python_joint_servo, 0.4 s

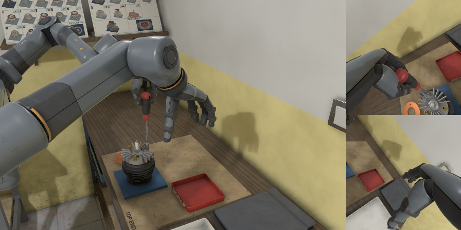R joints 69 111 -45 119 112 -65 13, 515 -335 418, 0 1 -100, 94 35 0, 96, tips 17 -13 122, 29 106 123, 6 107 125, -18 107 121. L joints 112 57 -88 119 78 -80 96, 548 14 355, 0 -1 -100, -99 -14 1, 25, tips 16 -26 123, 26 -70 125, 6 -65 124, -13 -42 57. Torso joints 723. Base. Camera 223 -862 738, 40 81 -43, 89 -45 -2
right.servo_j([1.196, 1.944, -0.779, 2.079, 1.947, -1.132, 0.220])
right.gripper.move(0.096)
right.move_thumb(0.017, -0.013, 0.122)
right.move_index(0.029, 0.106, 0.123)
right.move_middle(0.006, 0.107, 0.125)
right.move_ring(-0.018, 0.107, 0.121)
left.servo_j([1.952, 1.001, -1.535, 2.085, 1.361, -1.395, 1.677])
left.gripper.move(0.025)
left.move_thumb(0.016, -0.026, 0.123)
left.move_index(0.026, -0.070, 0.125)
left.move_middle(0.006, -0.065, 0.124)
left.move_ring(-0.013, -0.042, 0.057)
torso.move(0.723)
base.move(0.000, 0.000, 0.000)

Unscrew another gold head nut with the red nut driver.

right.servo_j([1.195, 1.947, -0.780, 2.078, 1.951, -1.129, 0.216])
right.move_index(0.029, 0.106, 0.124)
left.servo_j([1.984, 0.972, -1.516, 2.040, 1.409, -1.468, 1.710])
left.gripper.move(0.010)
left.move_thumb(0.019, -0.040, 0.120)
left.move_index(0.025, -0.059, 0.122)
left.move_middle(0.006, -0.062, 0.122)
